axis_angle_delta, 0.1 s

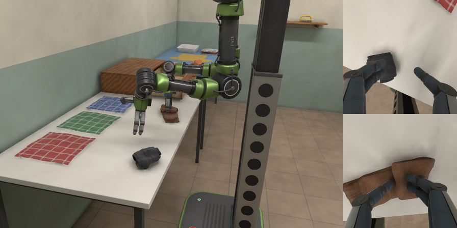R 380 -181 39, 2 -15 -99, 16 -97 15, 28, tips 0 -23 146, 12 22 146, -12 22 147. L 396 332 137, 13 5 -99, 36 -93 0, 59, tips 0 39 146, 12 -38 147, -12 -38 146. Base. Camera 30 1386 642, 19 -91 -37, -98 -22 3

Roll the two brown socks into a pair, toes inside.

right position: 0.0 -0.1 0.3; rotation: 0.99 0.12 -0.02 0.5; gripper: 2.8; thumb: 0.0 0.0 0.0; index: 0.0 0.0 0.0; middle: 0.0 0.0 0.0
left position: 0.0 0.0 0.0; gripper: 6.0; thumb: 0.0 0.0 0.0; index: 0.0 0.0 0.0; middle: 0.0 0.0 0.0
base: 0.0 0.0 0.0
